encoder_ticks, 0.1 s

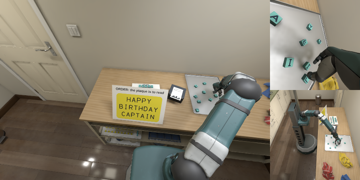R joints 35 56 70 18 -53, 635 -432 47, -14 -49 -86, 97 9 -21, 20, tips 15 23 124, 15 71 125, 6 43 74. Torso joints 620. Base. Camera 16 182 747, 63 7 -77, 12 -99 0
2452,2690,2848,2250,1449,20,15,23,124,15,71,125,6,43,74,620,0,0,2048

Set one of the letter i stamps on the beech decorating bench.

2451,2693,2849,2245,1449,20,16,23,124,15,71,125,6,43,74,620,0,0,2048
